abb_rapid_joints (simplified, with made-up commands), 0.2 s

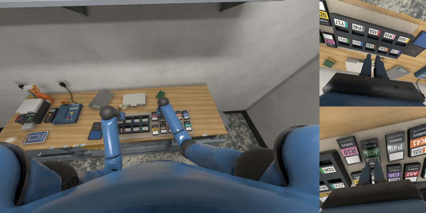R joints -22 15 83 0 -98 -160, 500 -50 68, 0 0 -100, 3 -100 0, 13. L joints 5 -4 127 0 -105 0, 443 247 184, 30 2 -95, -8 100 0, 13. Torso joints 757. Base. Camera 99 -4 869, 54 -3 -84, -6 -100 0
T_ROB_R: MoveAbsJ [-21.6,15.3,83.3,-0.1,-98.3,-159.9], v10, fine, tool0;
T_ROB_R: g_MoveTo 13.3;
T_ROB_L: MoveAbsJ [5.1,-4.0,126.7,0.3,-105.4,-0.3], v10, fine, tool0;
T_ROB_L: g_MoveTo 13.3;
Set_torso [757.0];
Set_base [0.0,0.0,0.0];

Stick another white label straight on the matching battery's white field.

T_ROB_R: MoveAbsJ [-21.6,15.3,83.2,-0.1,-98.4,-159.9], v10, fine, tool0;
T_ROB_L: MoveAbsJ [5.1,-4.1,126.8,0.3,-105.4,-0.3], v10, fine, tool0;
Set_base [0.1,-0.1,0.0];
